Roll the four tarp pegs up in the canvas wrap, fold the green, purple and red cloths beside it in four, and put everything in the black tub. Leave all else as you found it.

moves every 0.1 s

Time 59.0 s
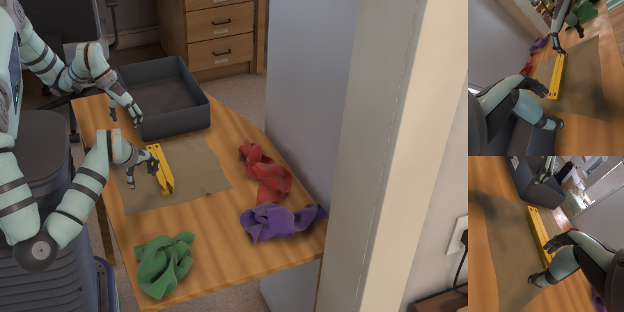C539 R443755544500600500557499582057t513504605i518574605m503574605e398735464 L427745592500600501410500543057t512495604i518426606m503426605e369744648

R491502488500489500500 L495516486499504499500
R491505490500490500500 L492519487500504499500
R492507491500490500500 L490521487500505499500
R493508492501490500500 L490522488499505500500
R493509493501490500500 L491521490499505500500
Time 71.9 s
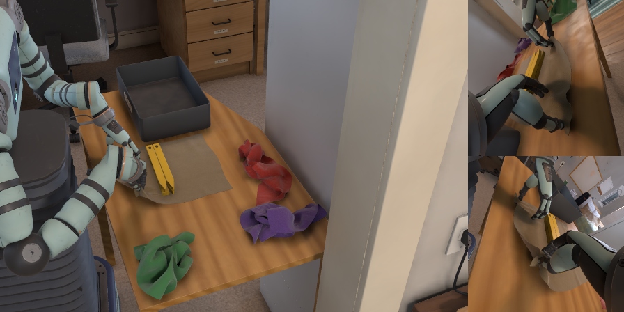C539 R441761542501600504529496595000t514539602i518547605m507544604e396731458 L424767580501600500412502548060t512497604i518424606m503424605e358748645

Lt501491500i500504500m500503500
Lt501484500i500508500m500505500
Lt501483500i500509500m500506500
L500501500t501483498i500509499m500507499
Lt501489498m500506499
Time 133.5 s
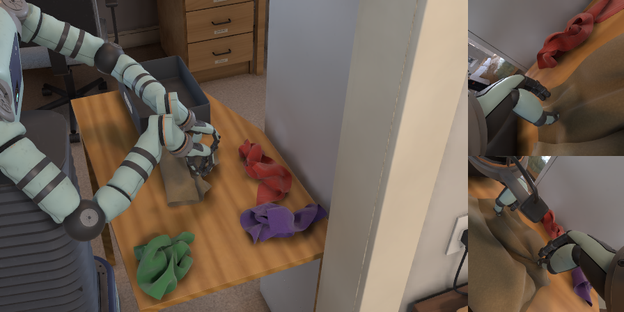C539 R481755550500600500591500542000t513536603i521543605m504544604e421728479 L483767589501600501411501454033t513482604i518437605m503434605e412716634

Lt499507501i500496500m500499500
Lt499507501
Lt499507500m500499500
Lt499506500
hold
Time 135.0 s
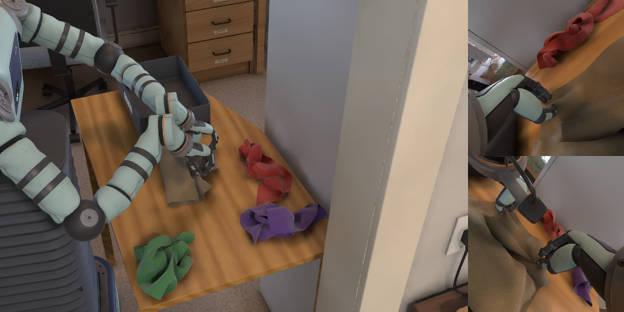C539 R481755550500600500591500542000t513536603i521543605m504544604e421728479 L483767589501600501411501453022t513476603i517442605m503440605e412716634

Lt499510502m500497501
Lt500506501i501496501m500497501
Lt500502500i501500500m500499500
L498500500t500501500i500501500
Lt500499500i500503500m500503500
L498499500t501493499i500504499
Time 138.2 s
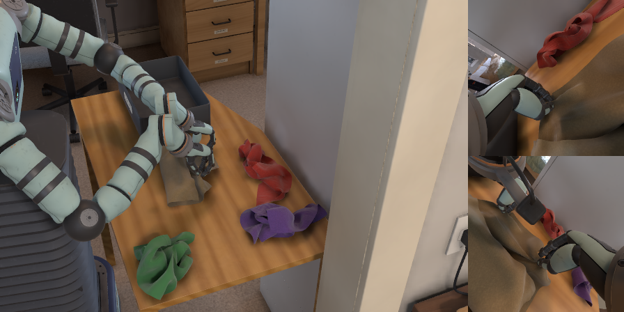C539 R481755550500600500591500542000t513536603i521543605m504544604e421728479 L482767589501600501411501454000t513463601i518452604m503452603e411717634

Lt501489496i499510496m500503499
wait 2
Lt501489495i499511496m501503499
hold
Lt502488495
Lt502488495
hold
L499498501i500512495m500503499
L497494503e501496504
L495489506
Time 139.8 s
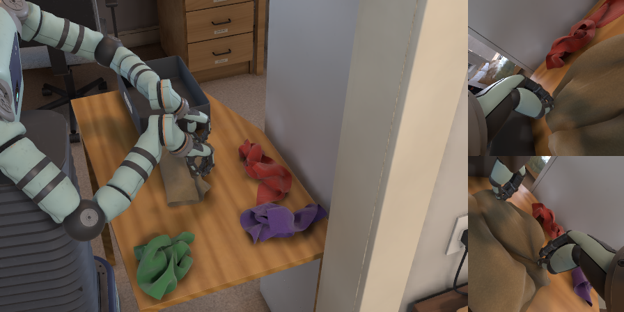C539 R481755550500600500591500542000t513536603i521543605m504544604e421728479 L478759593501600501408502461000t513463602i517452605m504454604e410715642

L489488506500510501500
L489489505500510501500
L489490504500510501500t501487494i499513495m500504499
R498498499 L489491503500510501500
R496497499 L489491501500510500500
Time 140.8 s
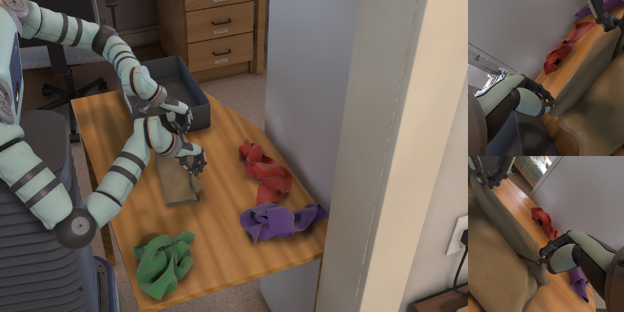C539 R476753549509600504590490542000t513536603i521543605m504544604e417730475 L465751593509599503401510488000t515463603i519452605m503456604e405714656

R487496495502500494500 L485497498502503495500
R487498496502500494500 L486499498503502495500
R488500496501500495500 L486500497502500495500
R488501496501500495500 L487501497502500495500
R488501496502500495500 L487502497502500495500
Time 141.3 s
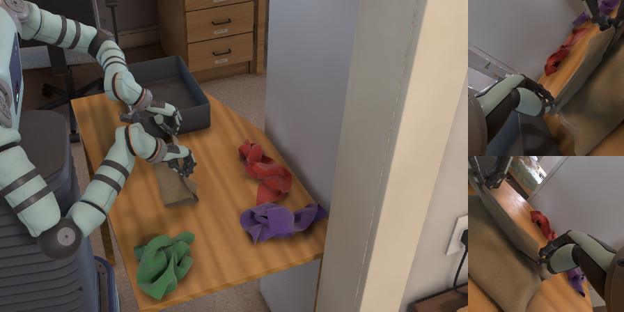C539 R470753548519598507589480542000t513536603i521543605m504544604e409733470 L459752591519598507402519491000t515463603i519453605m503457603e401717657

R488501496502500495500 L488502497502499495500
R488502496501500495500 L488503498502499495500e496505498
R489503496501500495500 L489503498502500495500
R491502497501500496500 L491503498502500496500
R492503498501500496500 L492504498501500496500
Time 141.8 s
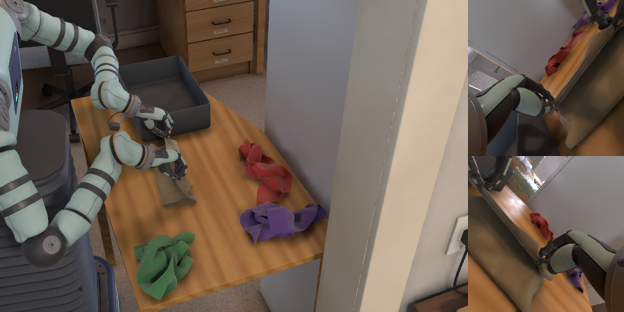C539 R465755546527596510587471541000t513536603i521543605m504544604e402735467 L453754590527596510404528492000t515463603i519452605m503457603e399721656

R492504498501500496500 L492505499501500496500
R492504498501500496500 L492506499502500496500
R493504498501500497500 L493506499502499496500
R495503498501500498500
L498500501
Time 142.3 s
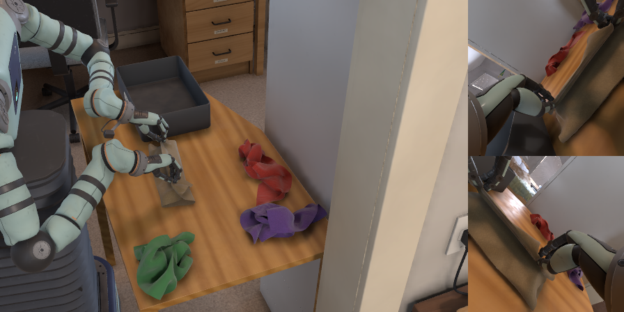C539 R463757545532594512585466540000t514536603i521543605m504544604e396737465 L451756589532594512406533492000t515463603i519452605m503457603e396724655

L499499501500500500500
R500499500
hold
hold
hold
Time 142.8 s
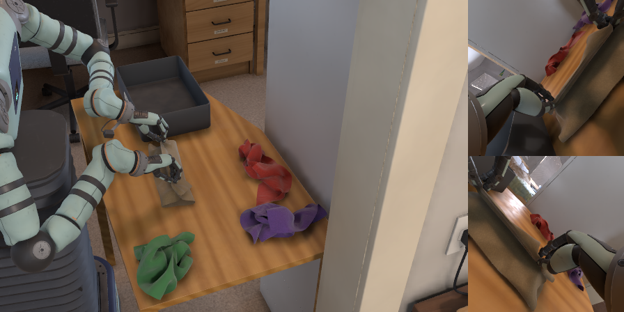C539 R463757546532594512585466540000t514536603i521543605m504544604e396737465 L451757589532594512406533492000t515463603i519452605m503457603e396724655

hold
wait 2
R497501499 L498502500
R495503498 L496504499
R495502498t501511495i496492496m500497498 L495502499t499490496i498510496m500501500
R496500498t500501500i496498499m499501500 L496500500t498500500i498503499m500497501
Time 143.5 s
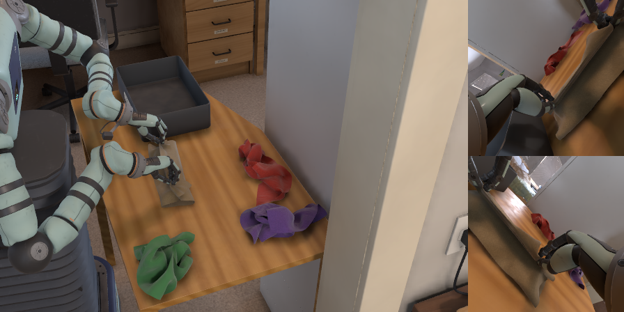C539 R462758545532594512585466540000t513536603i521544605m504544604e395737464 L449758589532594512406533492000t515463603i519452605m503457604e395725655

R497499498t499492501i497507500m499507501 L497499500t498509502i498497500m500492502
R498498499t500493502i499504500m499505501 Lt498508502i499498500m500494501
R498498500t500488501i498510500m500509501 L498498500t498513501i500493500m500491501
R498498500t500496500i499504500m500503500 L498498500t499504500i500498500m500498500
R498497500t500493500i499507500m500506500 L498498500t500507500i500494500m500494500
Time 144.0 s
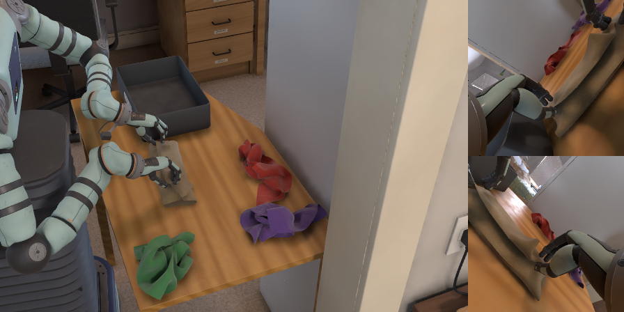C539 R461758545532594512585466540013t513527605i518552605m503552606e394737464 L449758589532594512406533492013t513473605i518448605m503447605e395726655

Rt500495500i500505500m500505500 Lt500505500i500495500m500495500
Li500495500
L499498500
hold
R499498500 L499498500
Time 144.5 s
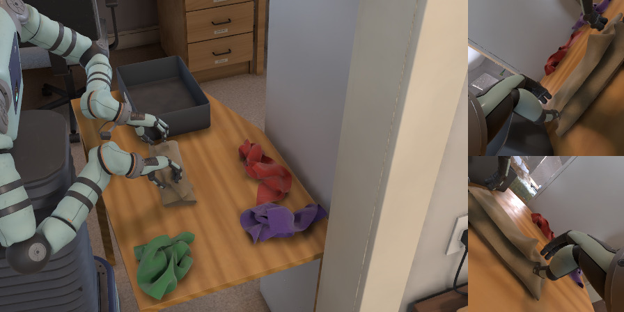C539 R461758544532594512585466540024t512521604i517557605m503558606e394737464 L449757589532594512406533492024t512479605i518442605m503442605e395726655

R499494501499499502500e510495499 L500494500499501502500
R500488501497497504500t500499500i500501500m500501500e517492499 L501489500499502505500t500501500
R501483502497496505500e519491500 L502484501499503506500e508489504
R501481503497496506500 L502481501499503506500i500499500m500499500e509487505
R502482504497496506500 L502482501499503506500
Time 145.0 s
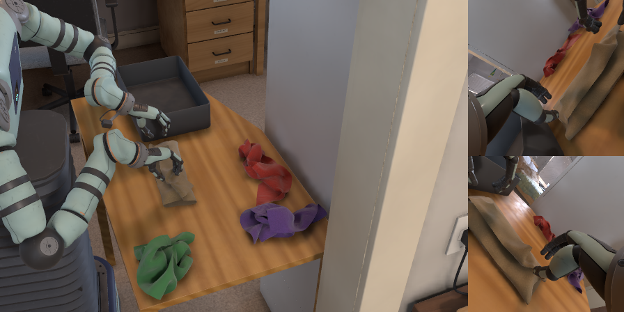C539 R461751545523597509585475547025t512520604i517558605m503558606e402733464 L449751589524597509403524496025t512479604i518442605m503442605e398722656

R503486504497496506500t500501500m500499500 L503487501498503506500t500499500i500501500m500501500
R505492505496496508500t501505499i500497499m500498499 L507492501497505508500
R508497506496495510500t500502500i500498500m500497500 L510497501496506510500t500497500i500503500m500503500
R513498509496495511500t500503500m500499500 L515499501496506511500t501495499i500503499m500502499
R516498511496495511500t501508498i500496499m500497499 L518499502496507512500t500498500i500502500m500502500
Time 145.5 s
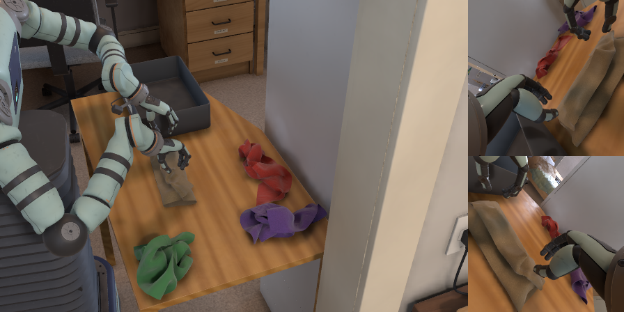C539 R466749549505600503583494555020t513524604i517556605m503556605e414728468 L455749589506600502400506505019t513476604i518445605m503444605e402715659

R518499513496495512500t500502500i500497500m500498500 L521498502495507512500t500497500i500502500m500501500
R520499513496495512500t500503500i500498500m500498500 L522498502495507511500t501492498i500505499m500503499
R520498513496494511500t499498501i500501501 L522499502495507511500t500499500i500501500m500501500
R518499513496494511500t500500501i500498500m500498500 L521499501495506511500t500496499i500503499m500502499
R515499512497495511500t500504499i500497499 L518499500496506511500t499502501i500500501m500501501
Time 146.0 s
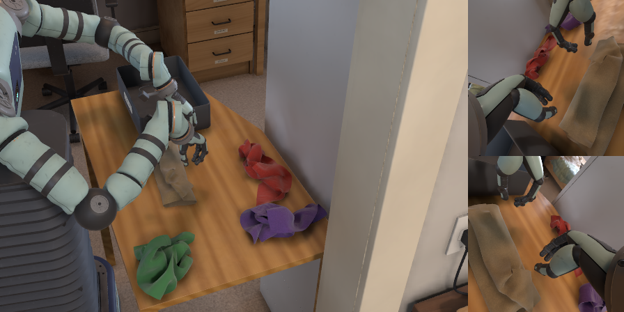C539 R475749555485599495577515563015t513526604i517554605m503554605e429720479 L466749589486599494402487517012t513472604i518448605m503446605e407708658

R512499510497496511500t500501500i500498500 L515500499496506510500t500501500m500500501
R509502509497496509500t500502500 L511502499496504509500t501495499i500504499m500502500
R507504507498496507500t500506498i500497499m500498499 L508504499496503507500t500498501i500503500m500504500
R505507507499497507500t500501500i500497500m500497500 L507507499497502506500t500497499i500503499m500502499
R503510506499498507500t500503499i500498499m500499499 L506510499497501507500t499502501i500500501m500502500
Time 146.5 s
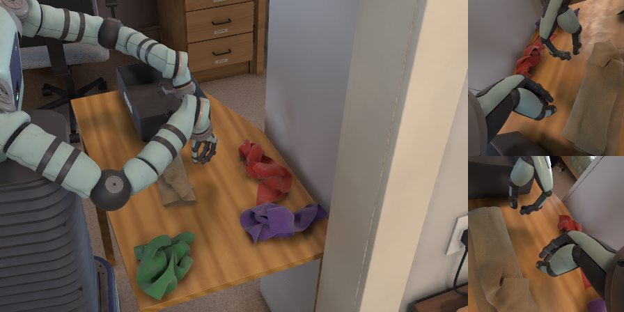C539 R480752560468594489568531567006t513531603i517550604m503551605e435715489 L472752589469594489407472526007t513470604i518451605m503449605e411706652

R503512505498497507500t500498501i500501501m500499501 L505512499497501507500t500499500i500501500
R502512504498497506500t500499500i501500500m501500500 L503513498497501506500t501493498i500505498m500503499
R500507503499499504500t501507498i500495499m500497499 L501508499t500499500i500501500m500501500
R499501501t500499500i500501500m500499500 Lt500494498i500504499m500502499
Rt500505499i500497499m500498500 Lt499504501i500497501m500500501
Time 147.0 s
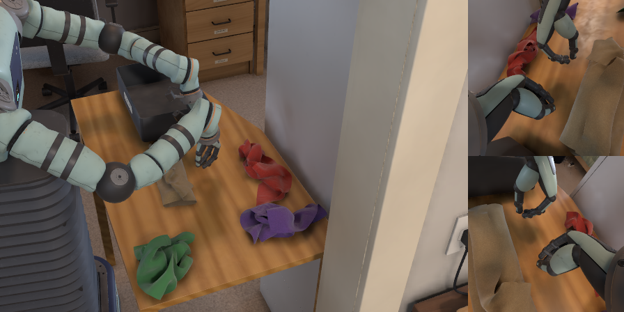C539 R481757561460590486562538568003t513533603i518548604m503549605e437715495 L473757588461591486410466528000t513466603i518454604m503452604e412708648

Rt499496502i500501501m500500501 L498498500500500500500
Rt500502500i500498500m500499500 Li500497501
Rt500497501i500501501m500500501 Lt500502501
R500498498 Lt500499501i500501501m500501500
R504495488501498499500t500497501 Lt501496499i500503499m500502499
R508492477502496498500 Lt500498500i500503500m500503500
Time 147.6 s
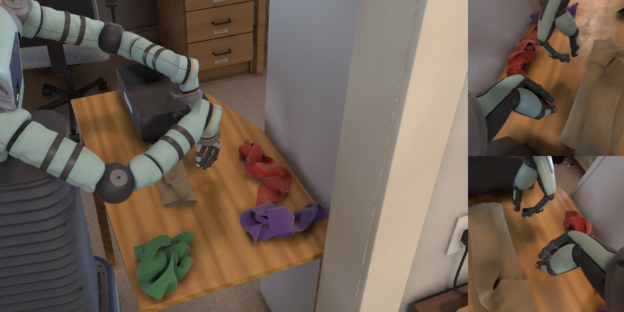C539 R482756559461591486562537569005t513531604i518549605m504549606e437715494 L473757588460591485410465528004t513469604i518452606m503452605e412708648

R510491473503496498500m500500499 Lt500495500i500506500m500505500
R510491473503496498500 L499498499t500497500m500505500
R509492474502496499500 L500499496501497501500t500496500
R509492475502495499500 L501499491503494501500t501495498i499506498m500502499
R508492477502495498500 L502498483503493502500t501487495i499511496m500504498
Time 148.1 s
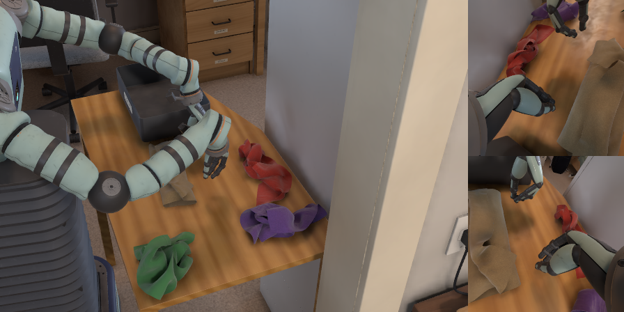C539 R488753545464593488557532576006t513530605i518549605m504549605e436713485 L474757586460591486410464523000t513465604i518457606m503458605e413707646

R507491478502496498500 L504498476503492502500t501494498i499505498m500502499
R507491479502496498500 L504499471503492502500t501497499i499503499m500501500
R506492480502496499500 L504498469503493502500
R505493482 L504498470503493501500
R505493483 L503499473503493501500t501496499i500503499
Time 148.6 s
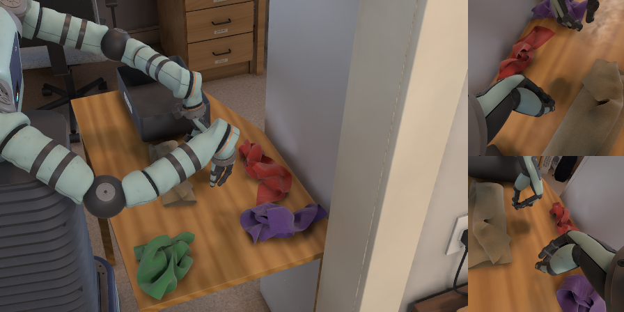C539 R492749533467594489552528581006t513530605i518549605m504549605e435710479 L477757570458590485409459508000t512465604i517458605m503459605e419704630

R505492485e501498499 L502499478503493502500
R504493487 L500499484503493501500i500503499
R502495493 L495500489502495500500i500502499
R500496498 L491500493t501497499
L485501495
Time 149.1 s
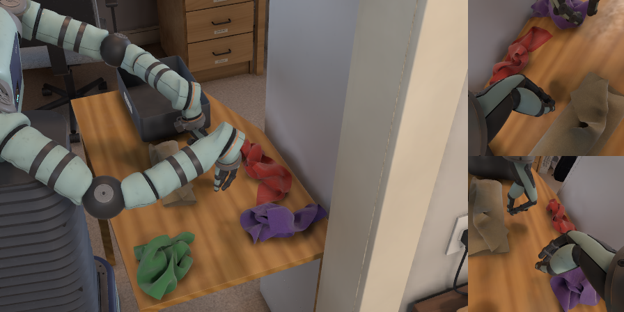C539 R495747527467594489552528581006t513530605i518549605m504549605e435709478 L476758562458589485410457497000t512465604i518459605m503459605e420702621

L481501495
L480500494
L480500494
L481499495
L483499495
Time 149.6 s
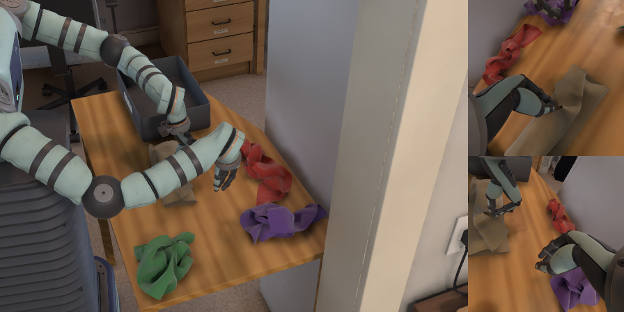C539 R495747527467594489552528581006t513530605i518549605m504549605e435709478 L466759558458590485410457497000t512466605i518459605m503459605e419705625

L484499496t501493497i500504498m501502499
L484498496t502485494i499509496m501504498
L485498496t503479491i499512494m501506497
L486498497
L486498498501500497500
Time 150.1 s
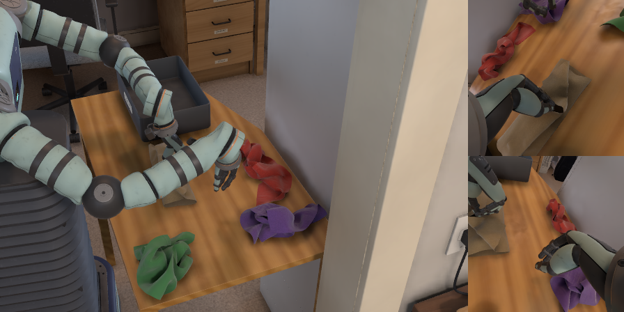C539 R495747527467594489552528581006t513530605i518549605m504549605e435709478 L458759556458589485410457497000t510464604i515460605m504459605e418707627

L486498498503500493500i501513494e500498504
L487499498503500492500
L488499498503500492500i501513494
L488499499503501492500
L490499500503501492500
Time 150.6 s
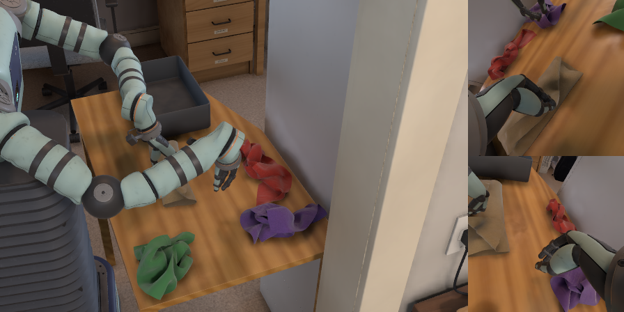C539 R495747527467594489552528581006t513530605i518549605m504549605e435709478 L452759554472595490404471496000t511463604i517460605m505459605e418707629

L494499500502500495500
hold
hold
hold
L497498505
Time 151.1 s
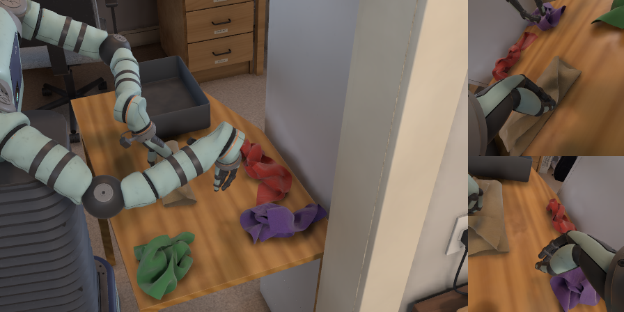C539 R495747527467594489552528581006t513530605i518549605m504549605e435709478 L451759555476597492403475495000t511463603i518460605m505459605e417707629

L496498510
L496499512
L496499512
L496499512
L496499512
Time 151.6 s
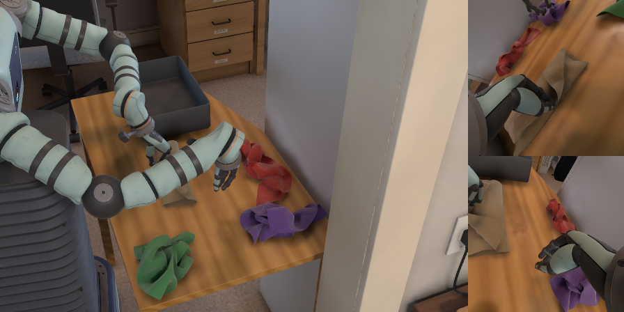C539 R495747527467594489552528581006t513530605i518549605m504549605e435709478 L450759561476597492403476495000t511463603i518460605m505459605e416707635

L496499512500500499500
L496499513501500497500t504482492
L495499513501500497500
L495498513501500497500
L495498514501500497500
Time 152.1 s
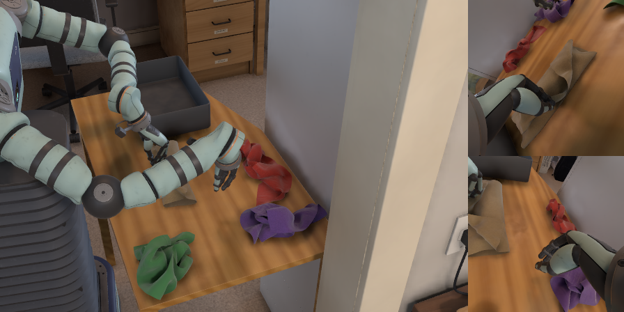C539 R495747527467594489552528581006t513530605i518549605m504549605e435709478 L448759567481598493402480495000t511462603i518460605m505458605e414708642

L495499514501500497500
L496499514501500497500
L496499514501500497500
L495499514502500497500
L495499514
